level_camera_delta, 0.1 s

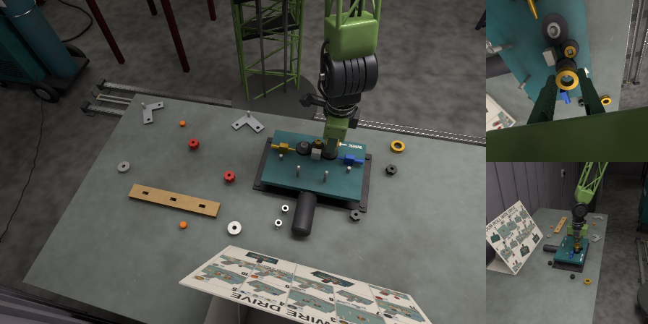R 160 700 486, 0 100 0, 28 0 96, 36. Base. Camera 1648, -8 84 54, 100 10 0

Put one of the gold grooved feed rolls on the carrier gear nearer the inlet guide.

R500512500500500500488 B500500500
